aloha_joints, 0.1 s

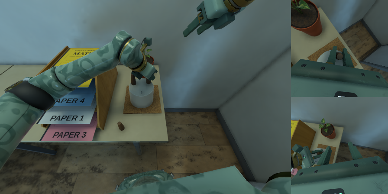R joints 119 61 -73 114 -127 98 11, 576 -253 318, 62 18 -76, 26 -97 -2, 55. L joints 91 10 -72 95 -145 90 -2, 562 -97 141, 34 -45 -82, -82 -57 -3, 19. Torso joints 191. Base. Head -10 53. Camera 208 -13 454, 60 -10 -80, -17 -99 0
[1.595, 0.172, -1.258, 1.660, -2.538, 1.570, -0.028, 0.18, 2.075, 1.057, -1.273, 1.993, -2.217, 1.713, 0.186, 0.50, 0.191, 0.000, 0.000, 0.000, -0.169, 0.921]

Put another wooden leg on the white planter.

[1.594, 0.178, -1.264, 1.667, -2.543, 1.571, -0.027, 0.00, 2.075, 1.056, -1.273, 1.993, -2.217, 1.714, 0.186, 0.50, 0.190, 0.000, 0.000, 0.000, -0.169, 0.920]
